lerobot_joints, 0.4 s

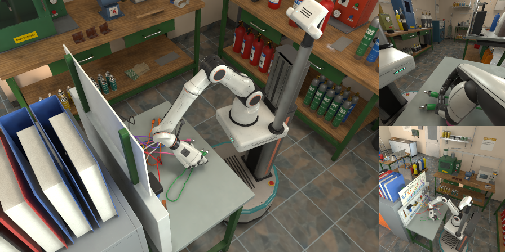R joints -5 36 107 3 93 -136, 383 128 27, -53 -17 -83, -30 95 0, 0, tips 25 54 154, 27 74 157, 9 64 89, -14 61 79, -31 60 72. Torso joints 540. Base. Camera 831 953 1409, -26 -58 -77, -92 39 1
{"j1.pos": -5.4, "j2.pos": 36.4, "j3.pos": 107.3, "j4.pos": 2.6, "j5.pos": 93.1, "j6.pos": -136.4, "grip.pos": 0, "thumb_x.pos": 25.4, "thumb_y.pos": 54.0, "thumb_z.pos": 154.3, "index_x.pos": 26.5, "index_y.pos": 73.6, "index_z.pos": 157.2, "middle_x.pos": 9.4, "middle_y.pos": 64.1, "middle_z.pos": 88.8, "ring_x.pos": -14.2, "ring_y.pos": 60.9, "ring_z.pos": 79.1, "little_x.pos": -31.4, "little_y.pos": 59.6, "little_z.pos": 71.8, "t1.pos": 540.1, "forward.pos": 0.0, "left.pos": 0.0, "turn_left.pos": 0.0}

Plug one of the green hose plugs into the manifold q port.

{"j1.pos": -5.4, "j2.pos": 36.5, "j3.pos": 107.0, "j4.pos": 2.3, "j5.pos": 93.7, "j6.pos": -136.4, "grip.pos": 0, "thumb_x.pos": 25.5, "thumb_y.pos": 61.1, "thumb_z.pos": 151.2, "index_x.pos": 28.6, "index_y.pos": 66.5, "index_z.pos": 153.0, "middle_x.pos": 9.4, "middle_y.pos": 64.0, "middle_z.pos": 89.1, "ring_x.pos": -14.3, "ring_y.pos": 61.6, "ring_z.pos": 78.2, "little_x.pos": -30.5, "little_y.pos": 58.8, "little_z.pos": 72.6, "t1.pos": 540.1, "forward.pos": 0.0, "left.pos": 0.0, "turn_left.pos": 0.0}
